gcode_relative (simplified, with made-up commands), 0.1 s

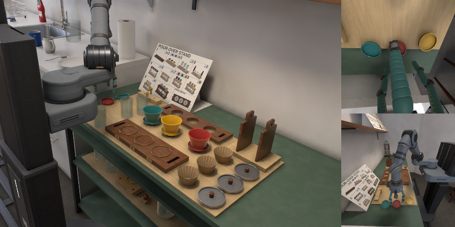R 428 319 869, 1 0 -100, -70 -71 -1, 94. Base. Camera -358 -974 1500, 62 63 -46, 73 -68 5

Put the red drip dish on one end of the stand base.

G91 G1 X0.3 Y-3.5 Z-11.1
